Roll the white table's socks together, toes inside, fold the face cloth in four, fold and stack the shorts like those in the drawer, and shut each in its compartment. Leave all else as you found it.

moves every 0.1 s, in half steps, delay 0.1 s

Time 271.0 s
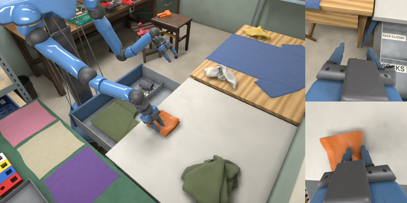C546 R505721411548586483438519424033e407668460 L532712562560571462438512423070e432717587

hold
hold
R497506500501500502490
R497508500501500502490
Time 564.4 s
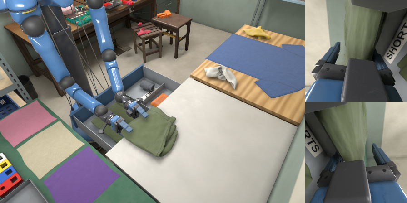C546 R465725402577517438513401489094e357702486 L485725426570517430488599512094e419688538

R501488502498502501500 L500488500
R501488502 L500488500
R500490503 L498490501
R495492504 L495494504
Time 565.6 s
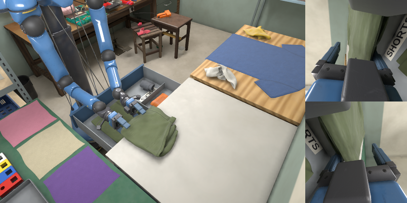C546 R461721405576517438514401490094e354703490 L481721429570517430488599512094e416692544

R492496506 L490496507
R495496504
L498498501
R500500500
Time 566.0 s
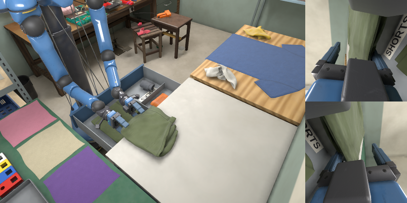C546 R460720406576517438514401490094e352704491 L479721430569517430488599512094e415694546

hold
R498500501500500500460 L500500500501500502460
R500500503500500500460 L498500501501500502460
R499500506500500500460 L497500502500500500460
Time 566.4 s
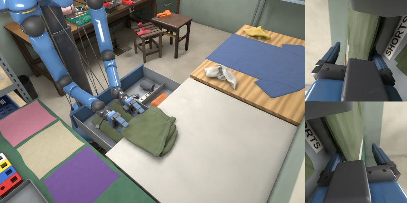C546 R460721406576517438514401490094e352704491 L479721430569518430487598513094e415694546

R500500507500500500460
R500500507500500500460 L498500501500500500460
R501500504500500500460 L498500501500500500460
R501502502500500500460 L498502501500500500460
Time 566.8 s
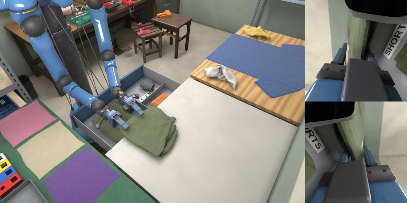C546 R460721407576517438514401490038e351704491 L479721430569518430487598513048e415694546

R501502502500500500490 L498502501500500500460
R501502502500500500491
R498502501500500500495 L501502502
R498502501500500500495
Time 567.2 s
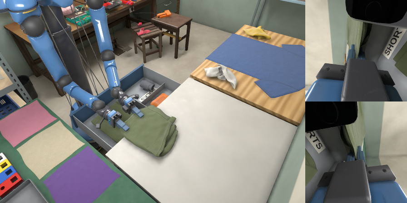C546 R460722407576517438514402489017e351704492 L479722430569518430488598513010e415694546

R500502500500500500490 L498502501
R500502500500500500491 L498502501
R500500500500500500495
R500500500500500500495
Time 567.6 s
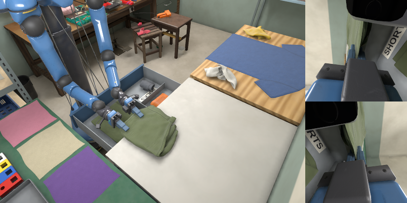C546 R460722407576517438514402489010e351704492 L479722430569518430488598513010e415694546

R500498500500500500493
R500498500500500500494
R500500500500500500495
R500500500500500500495
R500500500500500500495
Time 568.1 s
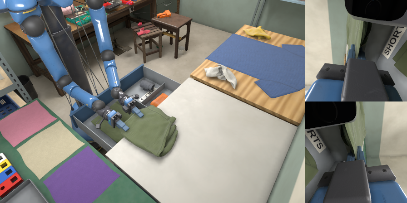C546 R460722407576518438514402489010e351704492 L479722431569518430488598513010e415694546

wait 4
R492484506504500505500 L493484508504498505500
R482470513510500510500 L485470514508498511500
R479464515512500513500 L479464515511500514500
R479464515511500514500 L479464515511502514500
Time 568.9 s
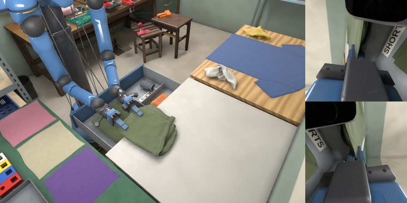C546 R458719409575523438518403486010e350704493 L477719432569523432483597516010e414695548

R486458511511500514500 L486458511511500514500
R494452505512500513500 L494452505511500514500
R496450501512500513500 L497450502512500513500
R496450501511500514500 L497450502512500513500
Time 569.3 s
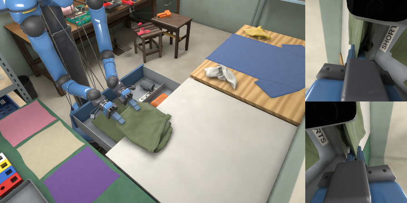C546 R455710411572536441528407477009e350704493 L474710434565536434472593524010e413696550

R495448504511500514500 L495448504511500514500
R494448505512500513500 L495448504511500514500
R495448504512500513500 L495446504511500514500
R497448502511500514500 L496448505511500514500
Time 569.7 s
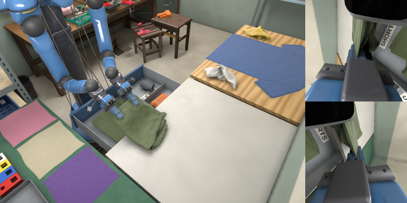C546 R454699412568549445538413469009e356703488 L473699435561549437463587532010e415693545

R497452502508498511500 L498450504510500510500
R498454501507500510500 L500452500508500507500
R499454498506500508500 L500456500506500508500
R500454500508500507500 L501454502506500508500
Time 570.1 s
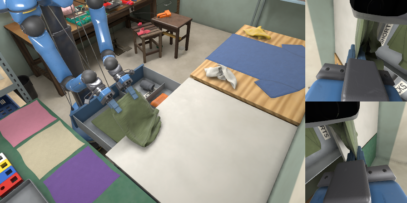C546 R453688412563558449546419464009e364699482 L472688435556558441456581538010e418689539

R500456500508500507500 L503454500505500506500
R500454500505500506500 L502454499505500506500
R499454498505500506500 L500454500506500508500
R500458500505500506500 L501456502505500506500
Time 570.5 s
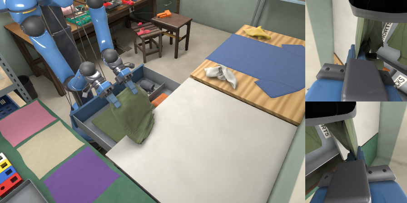C546 R454678412560564451550423460009e372695476 L473678435552564443452577541010e420684532

R500474500504500505500 L501472502504500505500
hold
hold
hold
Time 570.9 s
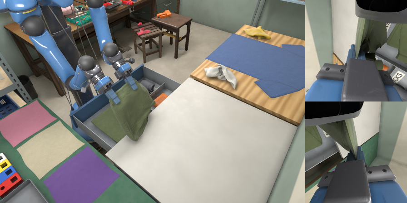C546 R454672412558567453552426458009e376692472 L473672435550567445449574544010e422680528

hold
hold
hold
hold
